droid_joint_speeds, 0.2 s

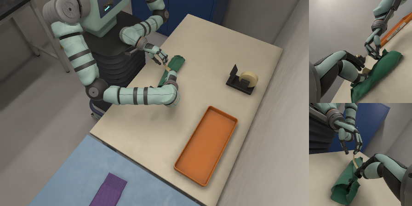R joints 39 28 -29 76 135 -102 -33, 422 -69 44, -35 37 -86, -9 90 42, 0, tips 11 49 100, 17 34 102, 3 39 105. L joints 30 11 -77 117 0 -132 124, 355 -20 71, 57 6 -82, -82 -9 -57, 18, tips 13 -24 104, 18 -55 105, 4 -55 105. Torso joints 270. Base. Camera 714 -655 883, -28 44 -85, 85 53 -1

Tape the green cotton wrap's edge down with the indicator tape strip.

[0.00, 0.00, 0.00, 0.00, 0.00, 0.00, 0.00, 1.00, 0.000, 0.000, 0.000, 0.000, 0.000, 0.000, 0.000, 0.000, 0.000, -0.06, -0.08, 0.36, 0.13, 0.44, -0.01, -0.28, 0.77, 0.000, 0.000, 0.000, 0.000, 0.000, 0.000, 0.000, 0.000, 0.000, -0.001, 0.000, 0.000, 0.00]
